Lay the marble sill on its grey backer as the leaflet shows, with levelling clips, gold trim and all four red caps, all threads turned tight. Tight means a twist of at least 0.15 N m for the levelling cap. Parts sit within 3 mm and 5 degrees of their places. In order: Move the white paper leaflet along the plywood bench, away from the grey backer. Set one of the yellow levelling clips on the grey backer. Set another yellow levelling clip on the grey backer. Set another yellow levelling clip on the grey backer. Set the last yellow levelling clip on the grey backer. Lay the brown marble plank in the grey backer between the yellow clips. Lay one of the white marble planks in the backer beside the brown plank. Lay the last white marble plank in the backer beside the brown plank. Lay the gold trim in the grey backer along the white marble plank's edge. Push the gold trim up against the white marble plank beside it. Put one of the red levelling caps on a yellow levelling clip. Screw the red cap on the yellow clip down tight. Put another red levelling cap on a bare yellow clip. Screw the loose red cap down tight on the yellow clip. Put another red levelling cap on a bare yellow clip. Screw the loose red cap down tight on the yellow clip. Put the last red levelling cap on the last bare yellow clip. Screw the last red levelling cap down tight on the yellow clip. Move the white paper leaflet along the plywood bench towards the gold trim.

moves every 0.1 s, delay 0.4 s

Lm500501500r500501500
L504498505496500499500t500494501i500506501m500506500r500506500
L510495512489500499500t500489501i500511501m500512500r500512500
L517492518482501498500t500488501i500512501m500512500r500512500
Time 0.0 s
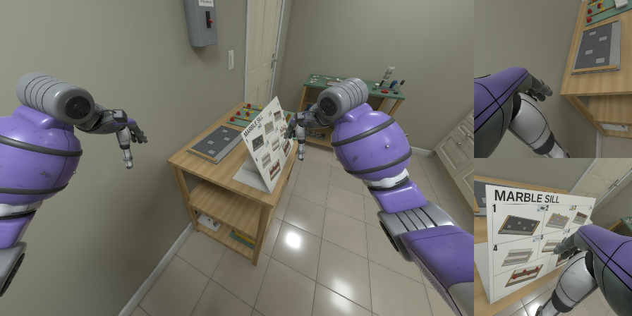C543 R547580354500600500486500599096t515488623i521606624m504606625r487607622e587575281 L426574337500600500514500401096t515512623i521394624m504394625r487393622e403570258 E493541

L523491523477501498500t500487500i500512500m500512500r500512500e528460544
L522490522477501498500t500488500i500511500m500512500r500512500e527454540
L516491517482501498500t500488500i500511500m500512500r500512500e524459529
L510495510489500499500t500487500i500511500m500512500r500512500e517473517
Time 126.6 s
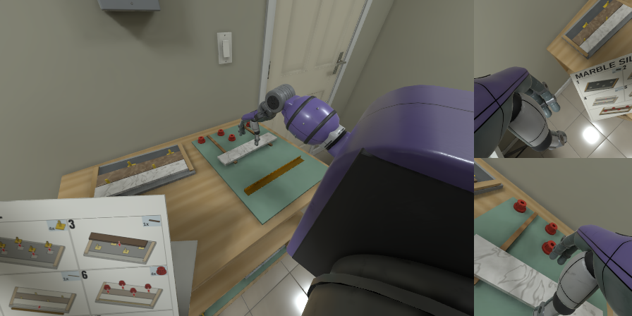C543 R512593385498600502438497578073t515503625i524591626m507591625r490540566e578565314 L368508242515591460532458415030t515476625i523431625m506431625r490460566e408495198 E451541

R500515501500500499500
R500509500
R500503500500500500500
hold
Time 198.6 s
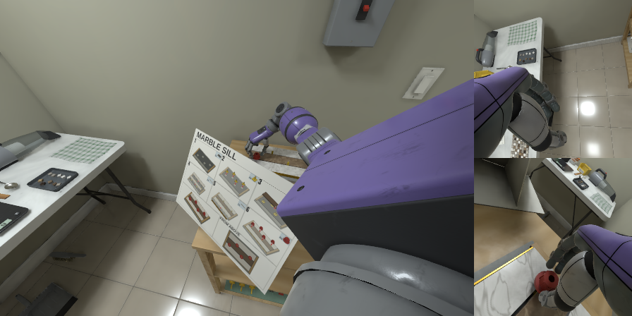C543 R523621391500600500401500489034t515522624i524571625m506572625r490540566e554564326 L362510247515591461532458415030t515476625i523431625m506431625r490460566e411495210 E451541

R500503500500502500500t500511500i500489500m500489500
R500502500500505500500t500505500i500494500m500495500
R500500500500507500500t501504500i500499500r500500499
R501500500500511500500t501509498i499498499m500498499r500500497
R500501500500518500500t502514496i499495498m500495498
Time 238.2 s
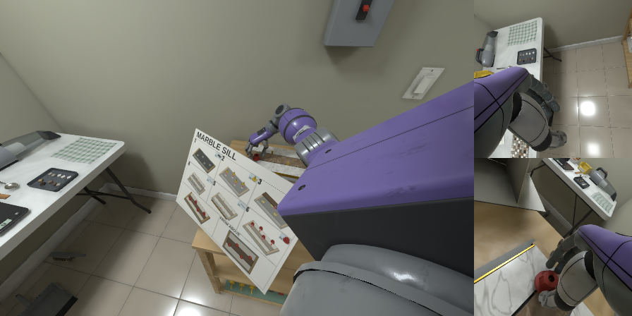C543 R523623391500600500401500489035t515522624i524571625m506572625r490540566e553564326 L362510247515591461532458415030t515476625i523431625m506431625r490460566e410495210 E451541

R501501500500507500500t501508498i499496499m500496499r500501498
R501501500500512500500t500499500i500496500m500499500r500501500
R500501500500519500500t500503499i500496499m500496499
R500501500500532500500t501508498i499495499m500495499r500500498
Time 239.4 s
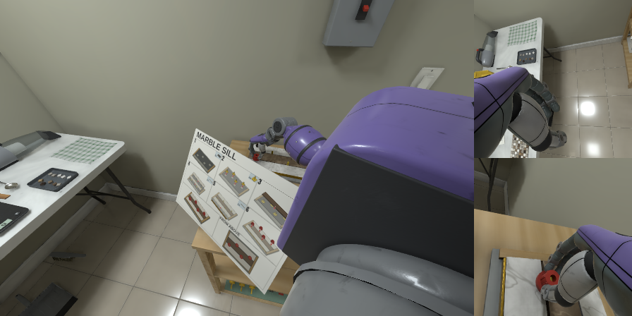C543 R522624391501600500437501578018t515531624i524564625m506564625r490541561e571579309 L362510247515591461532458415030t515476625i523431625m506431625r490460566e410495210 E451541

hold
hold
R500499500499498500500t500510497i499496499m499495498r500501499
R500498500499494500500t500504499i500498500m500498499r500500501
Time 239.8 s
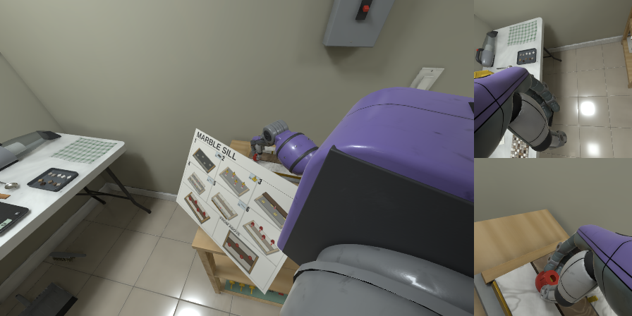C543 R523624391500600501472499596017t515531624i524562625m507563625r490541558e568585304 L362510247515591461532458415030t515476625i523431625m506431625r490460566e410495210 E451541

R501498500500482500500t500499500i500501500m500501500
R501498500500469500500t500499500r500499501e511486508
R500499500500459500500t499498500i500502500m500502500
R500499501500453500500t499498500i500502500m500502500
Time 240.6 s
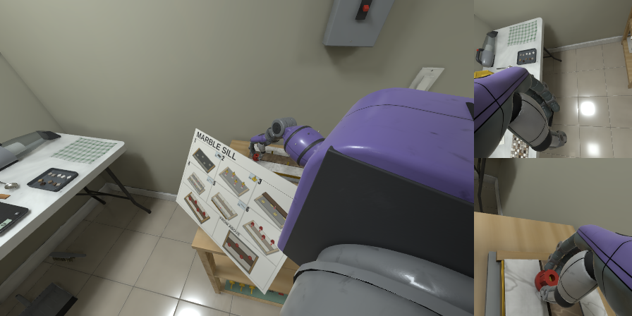C543 R523623391501600500429501571021t515529624i524565625m507565625r490541557e572579308 L362510247515591461532458415030t515476625i523431625m506431625r490460566e410495210 E451541

R500500500500469500500r500500504
R500499500500482500500t500499500r500500503
hold
hold
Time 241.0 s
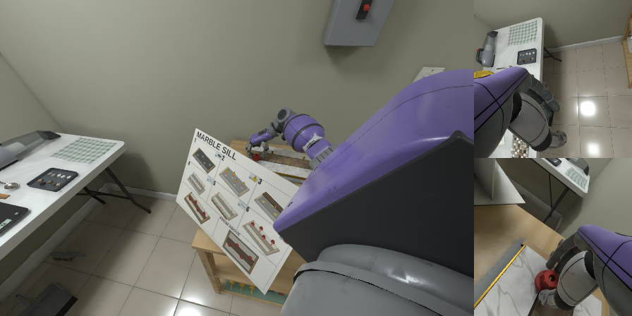C543 R523623391500600499401500512034t515523624i524572625m507571626r490540562e563571319 L362510247515591461532458415030t515476625i523431625m506431625r490460566e411494210 E451541

hold
hold
R500501500501501500500t500503500i500496500m500496500
R500502500501502500500t500509500i500491500m500490500
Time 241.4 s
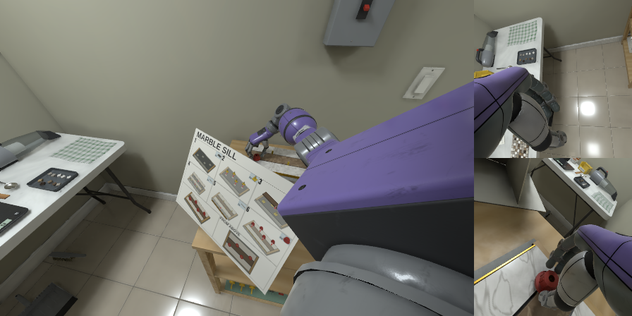C543 R523623391500600499401500489035t515522624i524572625m507572626r490540566e553564326 L362510247515591461532458415030t515476625i523431625m506431625r490460566e411494210 E451541

R501502500501504500500t500501500i499499500m500499499
R500501500500507500500t500506499i499498499m500497499r500500499
R500500500500512500500t500502500i500496500m500495500r499500500
R500500500500519501500i500496500m500496500
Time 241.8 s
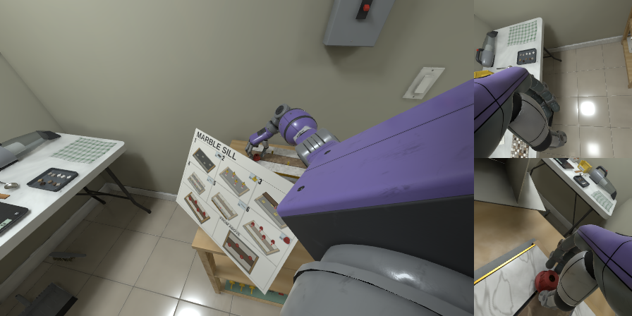C543 R523623391501600500400501490031t515523624i524570625m507570626r490540566e554565326 L362510247515591461532458415030t515476625i523431625m506431625r490460566e411494210 E451541

R501501500500532500500t500502500i500497500m500496500r500500501
R501502500500544500500t500501500m500499500
R500502499501550501500t501506499i499497500m499496499r500500499e526524466
R500502499501552501500t502512497i499495499m499494498r500500497e509529469
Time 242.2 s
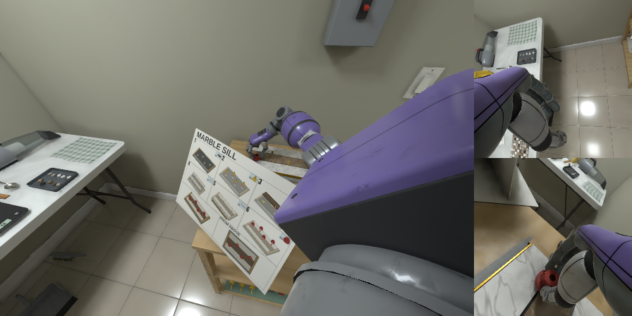C543 R523623391501600500400501505020t515529624i524565625m507564625r490540565e558568323 L362510247515591461532458415030t515476625i523431625m506431625r490460566e411494210 E451541

R500502500500553500500t502514496i499494498m499493497
R500501500500551500500t502514496i499493498m500492497r500500497
R500500500501534500500r500500497
R500500501501514500500i499492498
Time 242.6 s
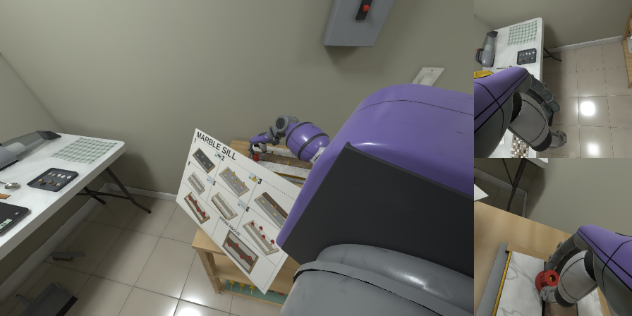C543 R523624391500600500423500564019t514529624i523563625m506563625r490540566e571576312 L362510247515591461532458415030t515476625i523431625m506431625r490460566e410495211 E451541

R500500501500503500500r500500497
hold
Rt501511497i499495498m500495498
R500499500499498500500t500504499i500498499m500498499r500500501
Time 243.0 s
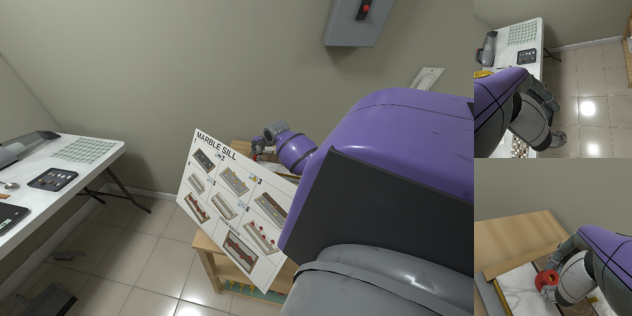C543 R523624391500600501472499596017t515530624i523563625m506562625r490540561e568585304 L362510247515591461532458415030t515476625i523431625m506431625r490460566e411495210 E451541

R500498500499495499500t500499500i500501500m500501500
R500498500499483499500t500499500i500501500m500501500
R500498500499470500500t500498500i500502500m500502500e510486508
R501499500499460501500t500498500i500502500m500502500
R500500500500454501500t500495500i500505500m500506500r500500501
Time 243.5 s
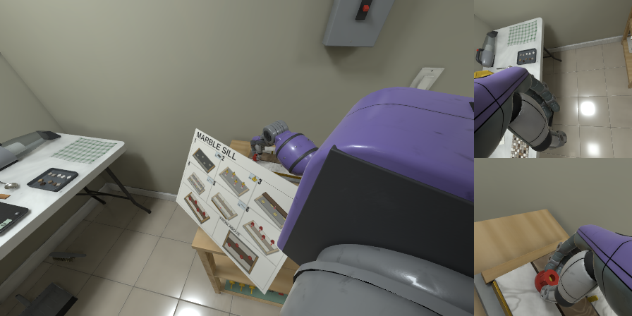C543 R523624391500600500472500596017t515530624i524563625m507562625r490540559e568586304 L362510247515591461532458415030t515476625i523431625m506431625r490460566e410495210 E451541

R500500500500452500500t500495500i500507500m500509500r500500503
R500500500500452500500t500495500m500507500r500500504
R500499500500456501500i500502500r500500504
R500500500500461501500
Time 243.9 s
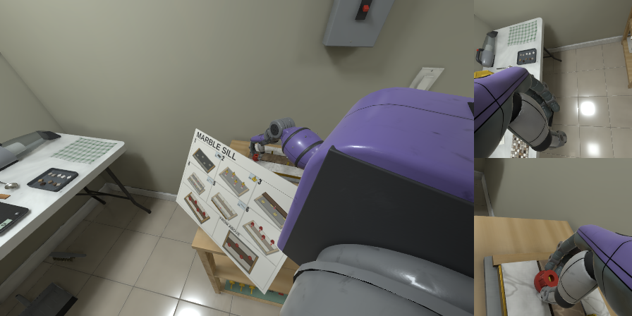C543 R523623391501600499437501578022t515528624i524566625m506564625r490540560e571580308 L362510247515591461532458415030t515476625i523431625m506431625r490460566e410495210 E451541

R500500501500467500500
R500499500500481500500r500500501
R500499500500494500500
hold
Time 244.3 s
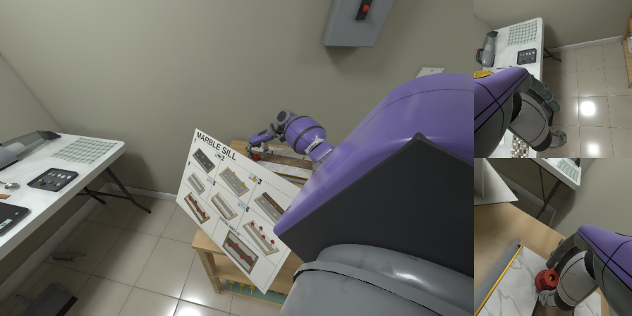C543 R523623391501600499402501520035t515522624i524572625m506572625r490540564e564571319 L361510247515591461532458415030t515476625i523431625m506431625r490460566e410495210 E451541

hold
R500502500500501499500t500503500i500497500m500497500
R499503500501502499500t500509500i500491500m500491500
R500502499501505500500t500504500i500496500m500496500
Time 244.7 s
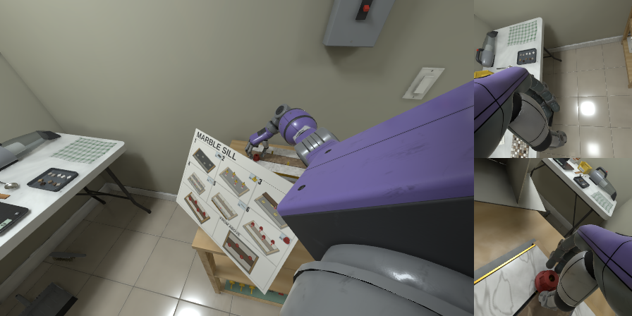C543 R523623391500600500401500490035t515522624i524572625m506572625r490540566e553564326 L362510247515591461532458415030t515476625i523431625m506431625r490460566e411495210 E451541

R500500500500507500500t501505499i500498499m500498499r500500499
R500500500500512500500t501500500i500498500m500499500r501500500
R500501501500519500500t500503500i500496500m499500500r500500501
R501501500500532500500m500501501r500500501e530521474
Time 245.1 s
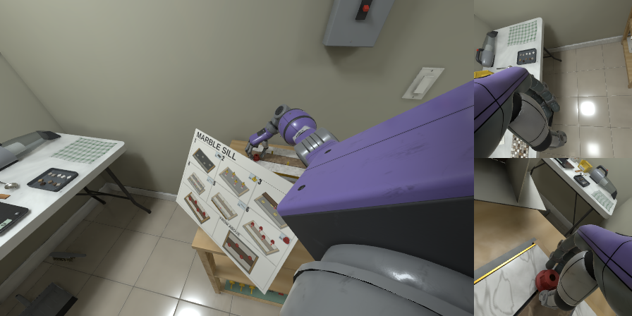C543 R523624391501600500400501490029t515525624i524568625m506569625r490540566e554565326 L362510247515591461532458415030t515476625i523431625m506431625r490460566e410495210 E451541

R501501500501544500500t500503500i500496500m500501500
R500501499501550501500t501502500i499499500m500498500r500500499e527525466
R500501500501551501500t501506498i499496498m500495498r500500498e509528470
R500501500500553500500t502512496i499494497m500492497r500500497
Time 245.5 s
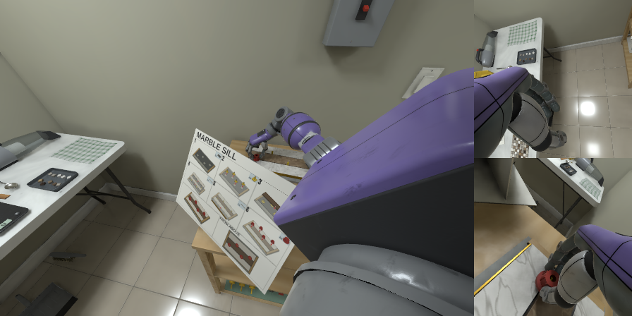C543 R523624391501600500400501509022t515528624i524564625m506566625r490540566e560569322 L362510247515591461532458415030t515476625i523431625m506431625r490460566e410495210 E451541

R500501500500553500500t502513496i499493498r500500497
R500500501501535500500t502512497r500500497
R500500500501514500500m499492497r500500497
R500500500500503500500t501509498i499494499m499493498r500500497
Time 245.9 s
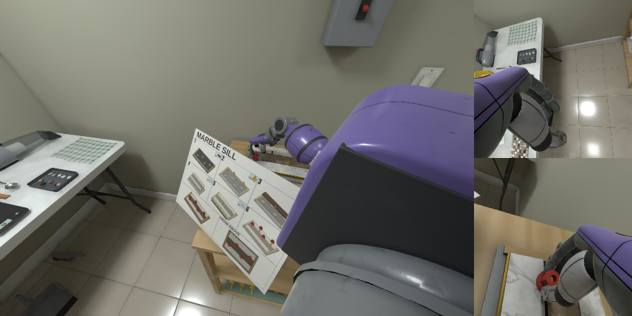C543 R522624391501600500429501570021t515530624i524563625m506567626r490540566e570580309 L362510247515591461532458415030t515476625i523431625m506431625r490460566e410495210 E451541

Rt501507498i499496499m500494498r500500497
Rr500501497
R501500500t500506499m500496499
R501499500500498500500t500502500i500499500m500498500r500500501
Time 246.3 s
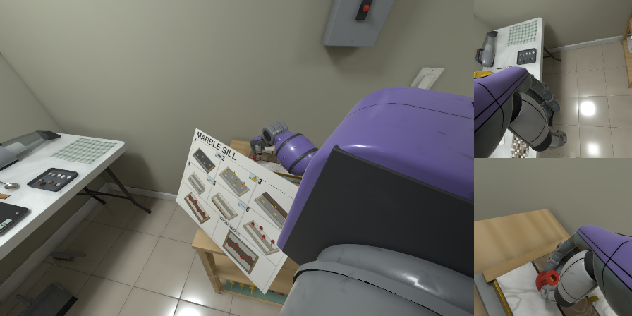C543 R523624391500600501472499596019t515531624i524563625m506567625r490540562e567586304 L362510247515591461532458415030t515476625i523431625m506431625r490460566e411495210 E451541

R501497500499494500500t500499500i500501500m499500500
R500498500499483500500i500501500m500502500
R500499500500470500500t500498500i500502500m500503500e510487507
R500500500500460500500t500498500i500502500m500504500
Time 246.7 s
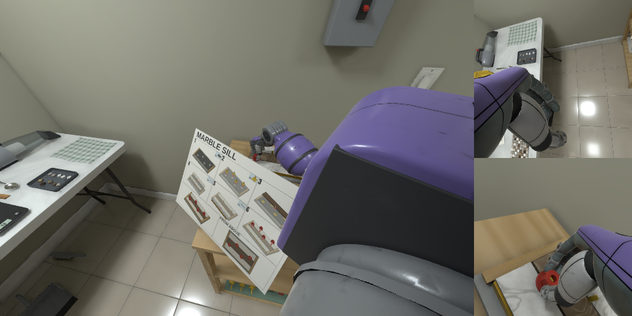C543 R523624391500600500473500596020t515530624i524563625m506567626r490541558e567586304 L362510247515591461532458415030t515476625i523431625m506431625r490460566e411495210 E451541

R501500500499455500500t500495500i500506500m500505500r500500501
R501500500499452501500t500495500i500507500m500503500r500500503
R500499501500452501500t500495500m500501500r500500505
R499499501500455501500
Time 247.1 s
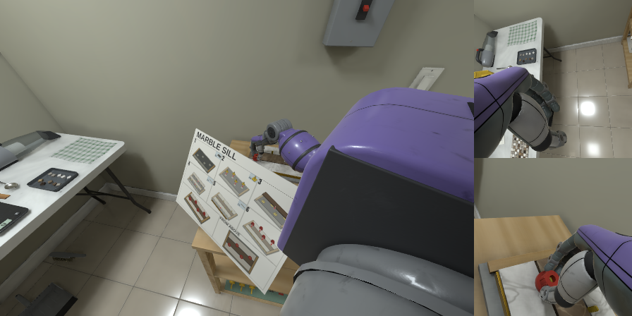C543 R523624391501600500450500586023t515529624i524564626m506569626r490541560e570583306 L362510247515591461532458415030t515476625i523431625m506431625r490460566e410495210 E451541

R499499500500462500500r500500503
R500500500500467500500
R501500500500481500500
hold
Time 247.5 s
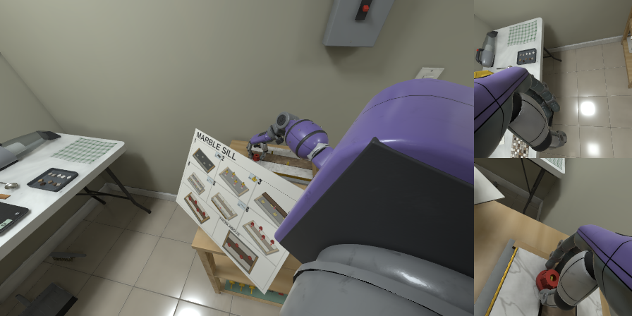C543 R523624391501600499406501534033t515523624i524571626m506573626r490540563e567573316 L361510247515591461532458415030t515476625i523431625m506431625r490460566e410495210 E451541

hold
hold
R500501500501501500500t500503500i500495499m500496499
R500501501501502500500t500508500i500489499m500490499
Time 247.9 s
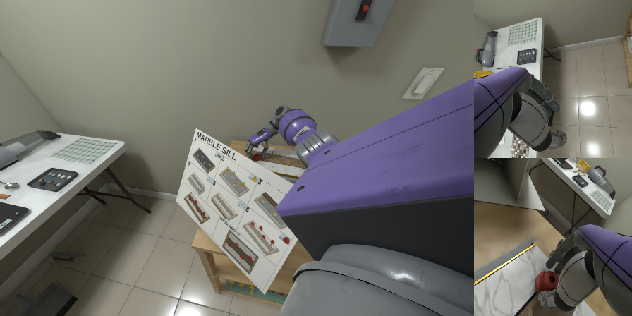C543 R523624391500600500401500490035t515522624i524572626m506572626r490540566e553564326 L361510247515591461532458415030t515476625i523431625m506431625r490460566e410495210 E451541

R501501501500504500500t500504500i500496500m500497500
R501500500500507500500t500505499i499498499m500498499r500500499
R500501500500512500500t500509498i499496499m500496499r500500497
R500501500500519500500t501513497i499493499m500493498
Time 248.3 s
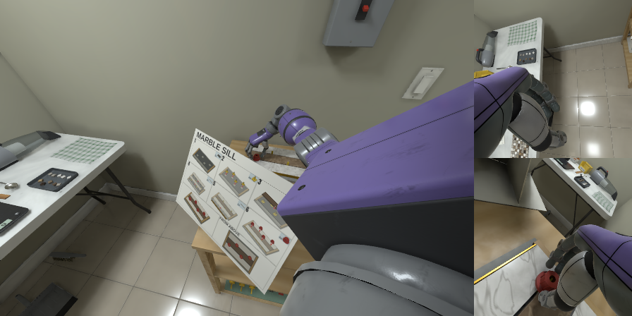C543 R523624391500600500401500489035t515522624i524572626m506572626r490540566e553565326 L361510247515591461532458415030t515476625i523431625m506431625r490460566e410495210 E451541

R500501500500531500500i499494499r500500497e529521475
R500501500500542500500t502511497i499494498m500494498r500500497
R500501500501549501500i499494498e528522468
R500501500501551501500t502511497r500500497e512528469
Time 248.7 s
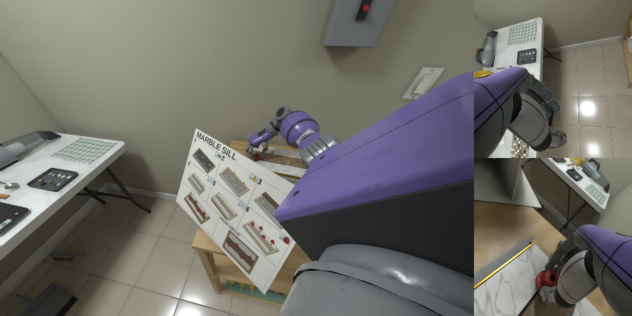C543 R523624391501600500400501501020t515530623i524565625m506566625r490540564e558568323 L362510247515591461532458415030t515476625i523431625m506431625r490460566e410495210 E451541

R500501500501553500500
R500501501500553500500r500501497e485527481
R500500501500537501500
R501500501501516501500
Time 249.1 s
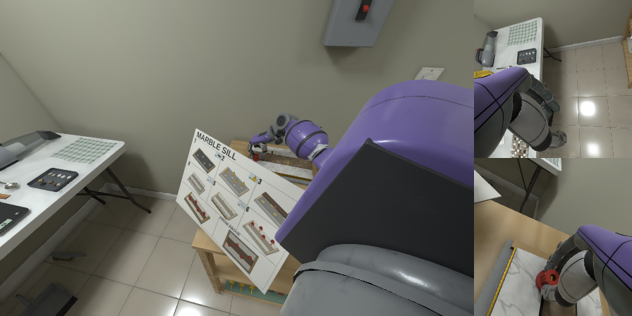C543 R523624391501600500411501546017t515531623i524563625m506564625r490540561e570576312 L362510247515591461532458415030t515476625i523431625m506431625r490460566e410495210 E451541

Rt501512497r500501499
R501500501500500499500
R500500501
Rt501510497i499495499m500496499r500501499
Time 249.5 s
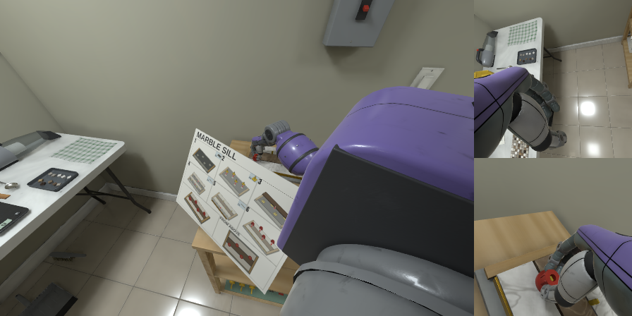C543 R523624391500600500470500595017t515531624i524563625m506563625r490541557e567587304 L362510247515591461532458415030t515476625i523431625m506431625r490460566e411495210 E451541

R500499501499498500500t500504499i500498500m500498500
R500498501499495500500t500499500i500501500m500501500r500499500
R500498501499484499500r500499501
R500499500499471500500t500499500i500502500m500502500
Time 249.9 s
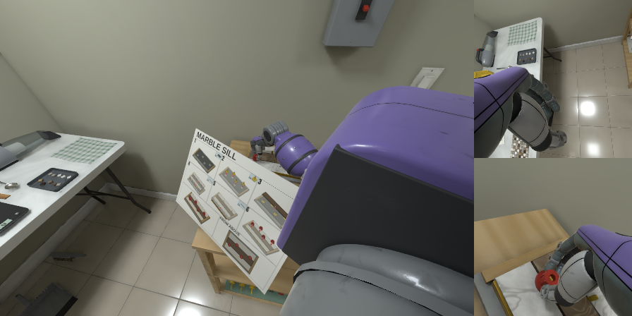C543 R523624391500600501473499596017t516531624i524563625m506563625r490542556e566587303 L362510247515591461532458415030t515476625i523431625m506431625r490460566e410495210 E451541

R500500500499460500500t500499500i500503500m500503500
R501500500500454500500t500496500i500505500m500505500
R500499500500452501500t500494500i500506500m500506500r500499504e491481524
R500500500499452501500i500504500r500499505
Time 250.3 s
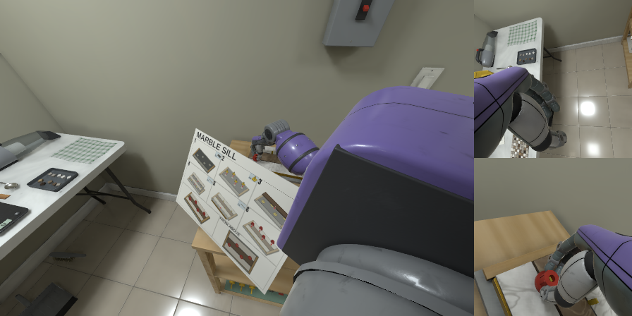C543 R523624391501600500463501593020t516529624i524564625m506564625r490542556e568585304 L362510247515591461532458415030t515476625i523431625m506431625r490460566e410495210 E451541

R500500501499457501500t499497500r500499506
R500499501500462501500i500501500r500499505
R500499500500467500500r500499504
R500499499500479500500t500499500
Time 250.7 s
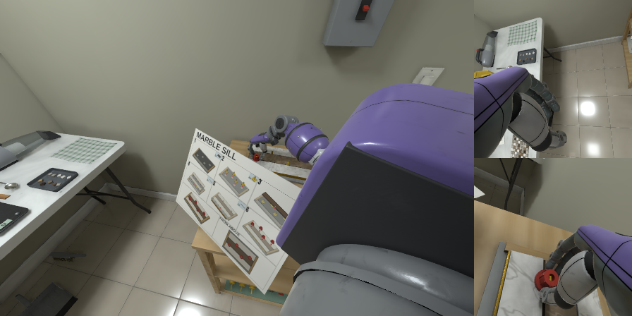C543 R523624391501600500414501551029t516525624i524569625m506569625r490542558e569577312 L362510247515591461532458415030t515476625i523431625m506431625r490460566e410495210 E451541

hold
R501501500
hold
hold
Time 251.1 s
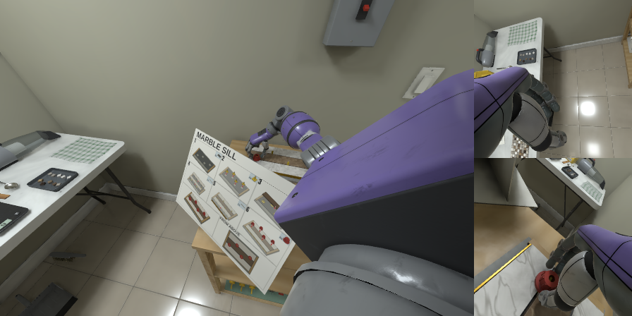C543 R523623391500600499400500497034t515522624i524571625m506571625r490540565e555566325 L362510247515591461532458415030t515476625i523431625m506431625r490460566e410495210 E451541

R499501501501501500500t500502500i500498500m500498500
R499502501501502500500t500508500i500492500m500492500
R500502500501505500500t500509500i500491500
R500501500500507500500t500504500i499499500m500499500
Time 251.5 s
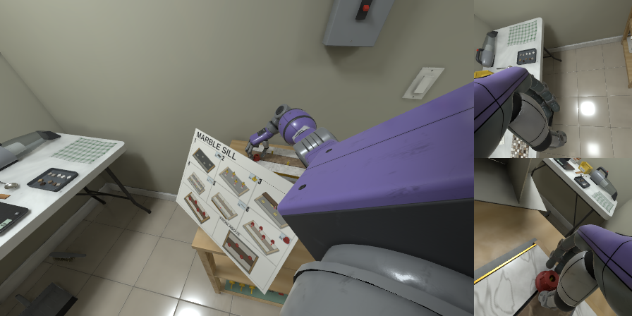C543 R523623391500600499401500489035t515522624i524572625m506571625r490540566e552564327 L362510247515591461532458415030t515476625i523431625m506431625r490460566e410495210 E451541

R501500500500512500500i500499500m500499500
R500500500500519500500t500501500
R500501500500532500500t501506498i500495499m500495499r500501499
R500501500500544500500t501512497i499493498m500494498r500500497
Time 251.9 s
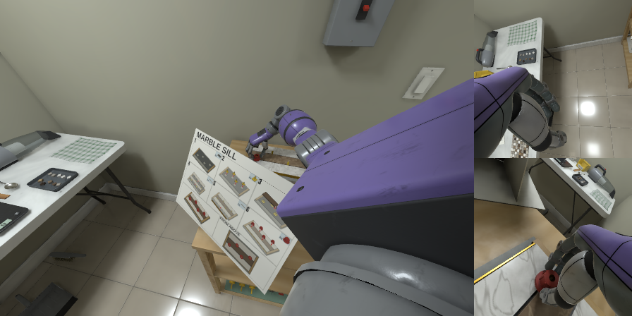C543 R523624391500600500400500491026t515526624i524567625m506567625r490540566e554566325 L362510247515591461532458415030t515476625i523431625m506431625r490460566e411495210 E451541

R500501499501550500500t501513496i499493498m500494498e529521467
R500501499501551501500i498493498r500500497
R499501500500551501500t502511497i498492498r500500497
R499500500500550501500e489523484
